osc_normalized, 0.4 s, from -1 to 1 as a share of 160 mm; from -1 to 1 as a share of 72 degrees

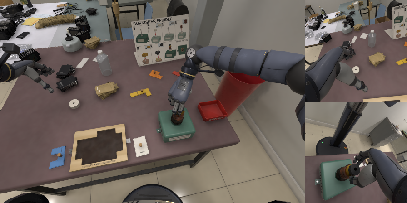R 475 -108 202, 0 -1 -100, -89 46 0, 42, tips 14 18 124, 24 76 125, 6 75 126, -10 40 64, -22 39 58. L 520 420 308, 18 -38 -91, -90 -43 0, 96, tips 15 12 123, 21 -106 124, 4 -106 125, -13 -107 122, -28 -104 102. Base. Head 2 53. Camera 124 2 712, 60 2 -80, 3 -100 0

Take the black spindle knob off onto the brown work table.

[0.001, -0.002, 0.000, 0.001, -0.002, -0.642, 0.12, 0.000, 0.000, 0.000, 0.000, 0.000, 0.000, 0.000, 0.000, 0.000, 0.000, 0.000, 0.006, 0.000, 0.000, 0.000, 0.000, 0.000, 0.000, 0.000, 0.000, 0.000, -1.00, 0.000, 0.000, 0.000, 0.000, 0.000, 0.000, 0.000, 0.000, 0.000, 0.000, 0.000, 0.000, 0.000, 0.000, 0.000, 0.000, 0.000, 0.000, 0.000, 0.000]
